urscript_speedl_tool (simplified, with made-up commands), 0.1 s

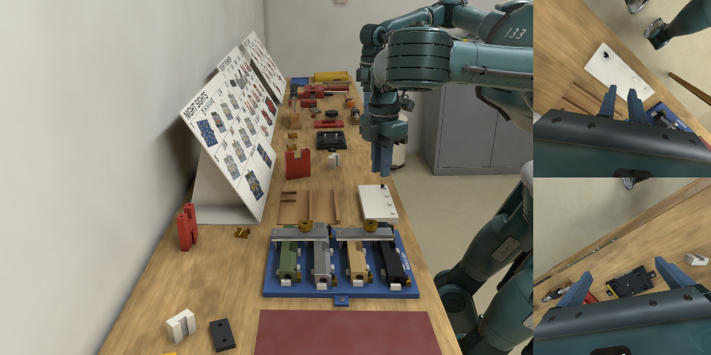R 295 387 1364, 0 100 1, -35 0 -93, 110. L 235 421 961, -1 100 0, 42 0 -91, 21. Base. Camera 510, -2 41 91, 100 6 0

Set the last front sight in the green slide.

right: speedl(in_tool([0.000, 0.000, 0.000, 0.00, 0.00, 0.00]), a=5)
right: rq_move(0)
left: speedl(in_tool([0.100, -0.132, 0.047, 0.02, 0.00, 1.35]), a=5)
left: rq_move(207)
set_base([0.000, 0.000, 0.00])
